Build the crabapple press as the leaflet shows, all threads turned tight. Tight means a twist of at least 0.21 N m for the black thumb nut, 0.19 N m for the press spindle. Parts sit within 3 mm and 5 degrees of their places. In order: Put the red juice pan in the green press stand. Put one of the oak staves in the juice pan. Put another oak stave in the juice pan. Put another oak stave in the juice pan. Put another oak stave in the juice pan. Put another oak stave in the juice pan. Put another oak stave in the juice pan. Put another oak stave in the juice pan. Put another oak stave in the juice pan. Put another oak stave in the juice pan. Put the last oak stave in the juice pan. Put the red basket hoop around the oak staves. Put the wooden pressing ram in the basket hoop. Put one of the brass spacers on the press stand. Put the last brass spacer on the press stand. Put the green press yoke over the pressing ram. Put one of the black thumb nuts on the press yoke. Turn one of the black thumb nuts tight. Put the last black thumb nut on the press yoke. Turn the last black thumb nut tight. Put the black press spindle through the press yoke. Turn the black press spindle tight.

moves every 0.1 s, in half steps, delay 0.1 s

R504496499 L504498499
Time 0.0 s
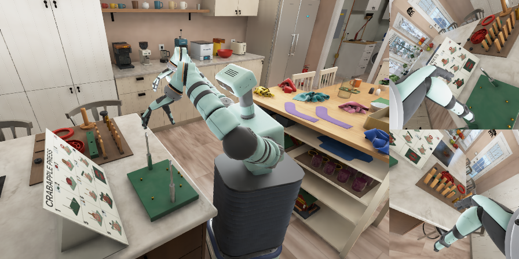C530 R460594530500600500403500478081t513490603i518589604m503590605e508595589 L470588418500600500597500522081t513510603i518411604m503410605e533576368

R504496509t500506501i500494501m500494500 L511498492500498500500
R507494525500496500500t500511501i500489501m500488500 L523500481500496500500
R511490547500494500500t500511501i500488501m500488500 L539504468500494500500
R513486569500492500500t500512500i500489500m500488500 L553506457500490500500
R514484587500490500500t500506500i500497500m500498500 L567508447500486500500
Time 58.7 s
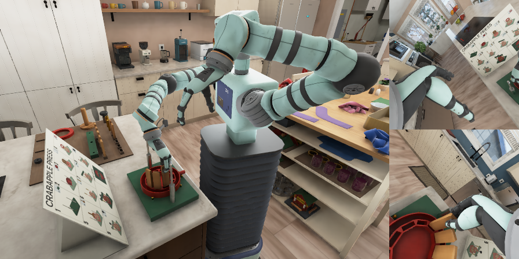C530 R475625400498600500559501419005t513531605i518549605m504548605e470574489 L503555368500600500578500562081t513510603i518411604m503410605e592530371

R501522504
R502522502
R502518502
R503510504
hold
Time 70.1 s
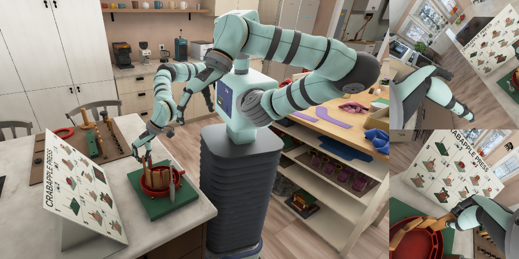C530 R454622408501600497405500469005t513532605i519550606m503549605e470562490 L502555368500600500578500562081t513510603i518411604m503410605e593530371

R503500504
hold
hold
hold
hold
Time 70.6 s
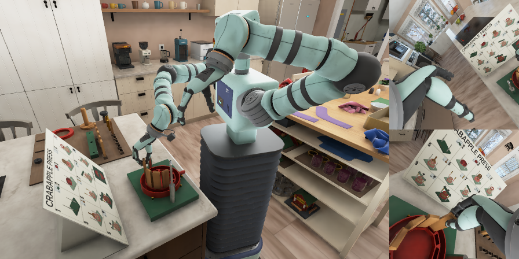C530 R455624407501600497405500469005t513532605i519550606m503549605e470563490 L503555368500600500578500562081t513510603i518411604m503410605e593530371

R501496504
hold
hold
R505500505503500504500
R507506507505498507500
R507514505
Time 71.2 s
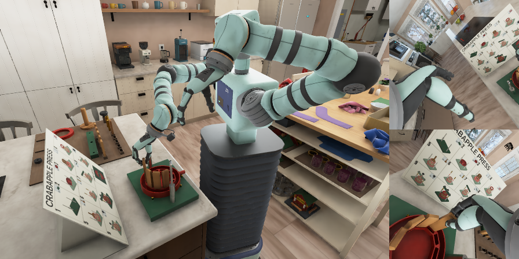C530 R455624408500600498405499469005t513532605i519550606m503549605e470563490 L503555368500600500578500562081t513510603i518411604m503410605e593530371

R505522503
R503526504
R503524504
R501514504
hold
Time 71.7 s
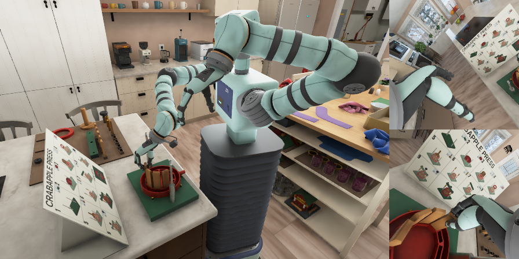C530 R455630408498600500405498468005t513532605i519550606m503549605e471567489 L503555368500600500578500562081t513510603i518411604m503410605e593530371

hold
hold
R502498502t496493500i500505500m500506500
Rt497494499m500506499
Rt499495498i499505500
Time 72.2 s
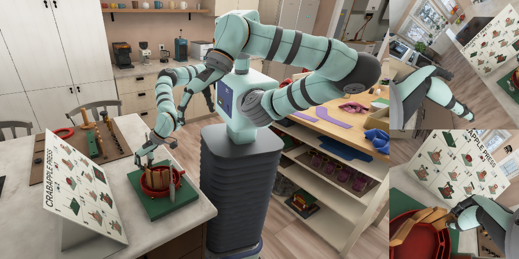C530 R455631408498600500405498468006t513531605i519550606m503549605e471567489 L503555368500600500578500562081t513510603i518411604m503410605e592530371

Rt499493499i500506500m500507500
Rt499495500m500504501
Ri500503500m500502501
Rt498499500
Rt499501500i499500500m500499500
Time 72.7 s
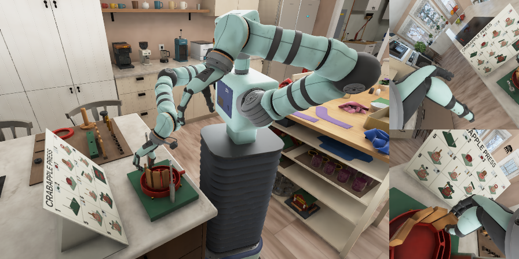C530 R456631408498600500405498468022t509523604i518558606m503557606e471567489 L503555368500600500578500562081t513510603i518411604m503410605e593530371

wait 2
R501478504t504499501i500499500
R499458504
R494438511504498501500
R484426521507496503500t501499500e496450513
R463432542507496503500e484454532
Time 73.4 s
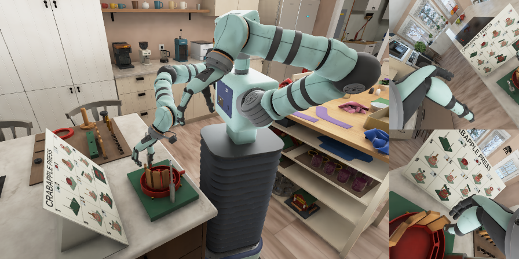C530 R455623409497600501406498467022t513522605i518557606m503557605e470563490 L503555368500600500578500562081t513510603i518411604m503410605e593530371

R442444562509496502500
R430458574509496502500
R427468579507496503500
R427476579505496503500
R429482578507498503500
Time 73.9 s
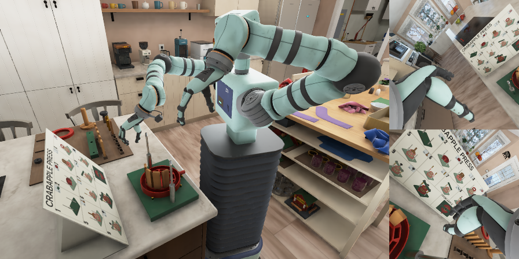C530 R439610425494600507407497463022t513522605i518557606m503557605e463554505 L503555368500600501578500562081t513510603i518411604m503410605e592530371

R432486580507498503500
R432488582507496503500
R434492584507496503500
R435496587507496503500
R438498591509496502500
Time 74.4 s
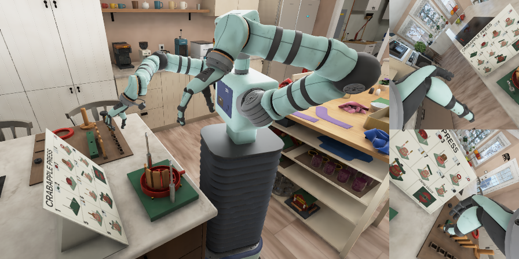C530 R419607447492599513408497460022t513522605i518557606m503557605e457554525 L503555368500600501578500562081t513510603i518411604m503410605e593530371

R442502590509496502500
R446506592507496503500
R448510593507496503500
R451512597507496503500
R455516598507496503500
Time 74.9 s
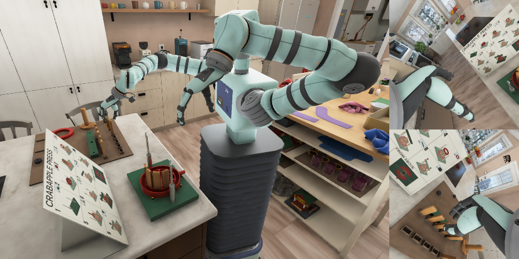C530 R403609472489598519410498456022t513522605i518557606m503557605e456558543 L503555368500600501578500562081t513510603i518411604m503410605e593530371

R457520598507498503500e508512555
R459524597504498501500e512510555
R459528595504496501500
R460534591507496503500
R465548582509496504500
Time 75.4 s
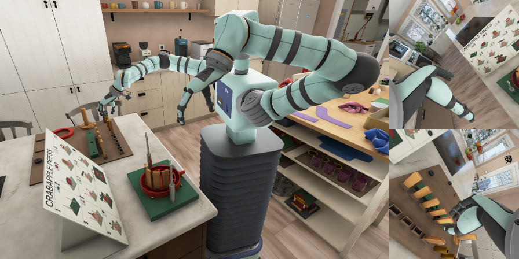C530 R390615498486596524412499453022t513522605i518557606m503557605e459562560 L503555368500600500578500562081t513510603i518411604m503410605e593530371

R471556571509496504500
R482562546507496503500
R493562520505496503500
R501550506
R502536500
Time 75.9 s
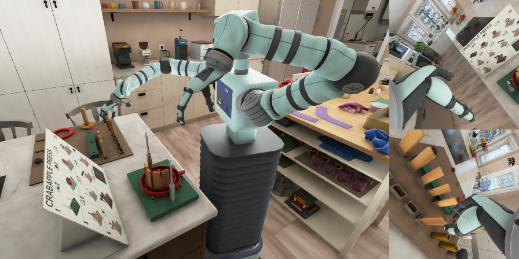C530 R383632514483594530414500449022t513522605i518557606m503557605e460571565 L503555368500600500578500562081t513510603i518411604m503410605e593530371

R502518500
hold
hold
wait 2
R502498500
R504498499
